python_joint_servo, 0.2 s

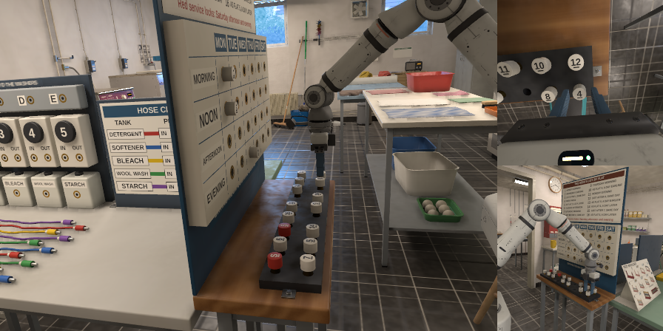R joints 14 33 99 0 49 -21, 593 -136 908, -1 0 -100, 12 -99 0, 41. Torso joints 462. Camera 400 917 1249, 36 -89 -28, -93 -36 -7
arm.servo_j([0.251, 0.572, 1.721, 0.003, 0.854, -0.371])
arm.gripper.move(0.041)
torso.move(0.462)

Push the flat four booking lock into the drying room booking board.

arm.servo_j([0.253, 0.591, 1.726, 0.008, 0.830, -0.375])
arm.gripper.move(0.038)
